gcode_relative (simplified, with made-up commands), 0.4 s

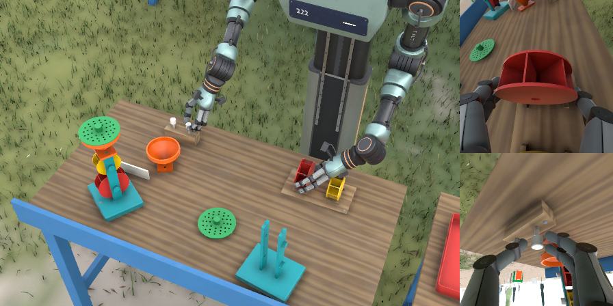R 257 -398 840, 44 -33 -84, 59 81 -1, 27, tips 0 -23 145, 12 22 147, -12 22 147. L 284 46 808, 26 -72 -65, -94 -5 -32, 108, tips 0 63 146, 12 -62 147, -12 -62 147. Base. Camera 1436 380 2153, -61 -32 -72, -46 89 -1

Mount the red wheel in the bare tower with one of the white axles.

T1 G91 G1 X0.0 Y0.0 Z0.0 A0.0 B0.0 C0.0 S10.8
T1 M100 (thumb) 0.0 5.7 -0.2
T1 M100 (index) 0.0 -4.2 0.0
T1 M100 (middle) 0.0 -4.2 0.0
T2 G91 G1 X0.0 Y0.0 Z0.0 A0.0 B0.0 C0.0 S96.4
T2 M100 (index) 0.0 3.5 -0.1
T2 M100 (middle) 0.0 3.5 -0.1
